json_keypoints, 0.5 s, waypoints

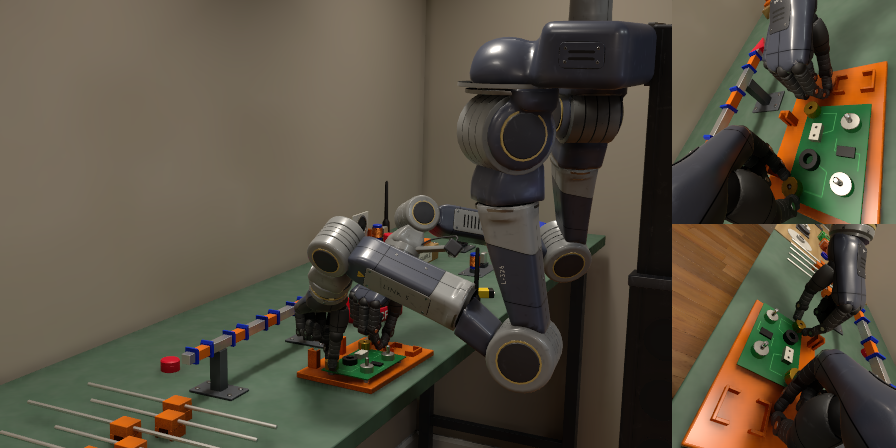R 363 -16 24, 1 1 -100, 23 97 1, 0, tips 15 39 121, 17 52 123, 6 43 73, -10 40 64, -21 40 58. L 378 134 39, 0 0 -100, -65 76 0, 7, tips 14 -32 124, 15 -63 125, 7 -45 70, -10 -41 63, -21 -40 57. Base. Camera -312 1389 533, 47 -86 -19, -88 -48 1
{"right": {"points": [361.9, -16.7, 144.2, 360.5, -25.5, 24.1, 365.0, -6.1, 24.3], "thumb": [15.0, 38.9, 121.5], "index": [16.9, 52.4, 122.6], "middle": [6.4, 43.3, 72.7], "ring": [-9.7, 40.0, 64.5], "little": [-21.3, 39.7, 58.3]}, "left": {"points": [378.1, 133.7, 159.2, 368.9, 144.1, 39.3, 386.3, 123.7, 39.2], "thumb": [13.8, -32.1, 124.2], "index": [15.2, -63.3, 124.9], "middle": [7.1, -44.5, 69.9], "ring": [-9.7, -41.1, 62.9], "little": [-21.1, -39.8, 56.7]}, "base": [0.0, 0.0, 0.000]}

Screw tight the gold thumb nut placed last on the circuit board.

{"right": {"points": [363.3, -18.1, 129.5, 360.4, -29.5, 9.4, 366.0, -5.6, 9.5], "thumb": [15.2, 33.1, 124.0], "index": [15.1, 60.9, 125.4], "middle": [6.3, 43.3, 72.8], "ring": [-9.8, 40.4, 64.0], "little": [-20.9, 39.7, 57.9]}, "left": {"points": [377.6, 133.3, 159.4, 371.3, 141.2, 39.4, 384.2, 126.0, 39.4], "thumb": [10.9, -49.6, 119.7], "index": [21.0, -46.8, 119.9], "middle": [6.9, -44.7, 68.7], "ring": [-9.8, -41.1, 62.8], "little": [-21.6, -39.8, 55.9]}}
